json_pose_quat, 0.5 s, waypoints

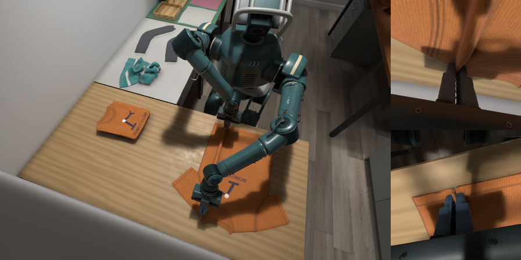R 274 57 804, 0 1 -100, -22 98 1, 3. L 700 158 804, 48 12 -87, -22 97 1, 4. Base. Camera 816 183 1673, -43 -25 -87, -52 86 1
{"right": {"position": [0.274, 0.057, 0.804], "rotation": [0.001, -0.112, 0.994, 0.006], "gripper": 0.003}, "left": {"position": [0.700, 0.158, 0.804], "rotation": [0.253, -0.107, 0.961, 0.035], "gripper": 0.004}, "base": [0.000, 0.000, 0.000]}

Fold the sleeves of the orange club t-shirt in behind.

{"right": {"position": [0.274, 0.057, 0.862], "rotation": [0.001, -0.111, 0.994, 0.007], "gripper": 0.000}, "left": {"position": [0.700, 0.158, 0.863], "rotation": [0.254, -0.107, 0.961, 0.035], "gripper": 0.003}}
